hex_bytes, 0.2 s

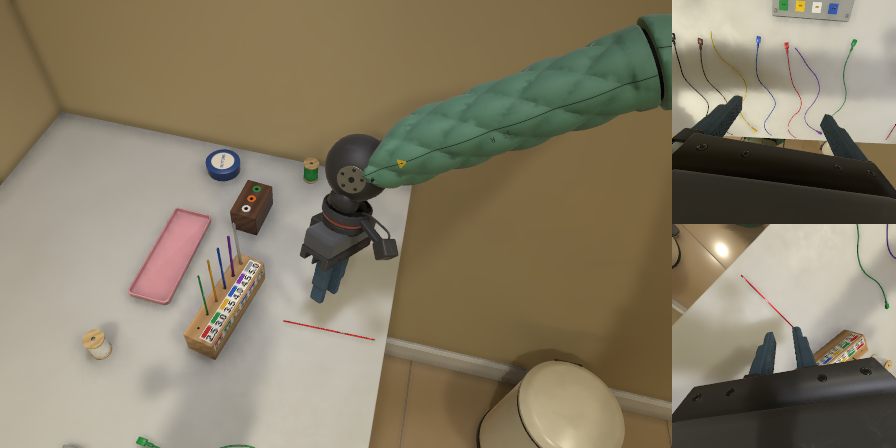R 33 677 384, -15 92 -36, -63 -37 -69, 25. L -150 570 7, 0 100 0, 37 0 93, 110. Camera 753, 6 80 60, 100 -7 0

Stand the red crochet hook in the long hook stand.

8A87F48618E5745681C6C800800800800800800000
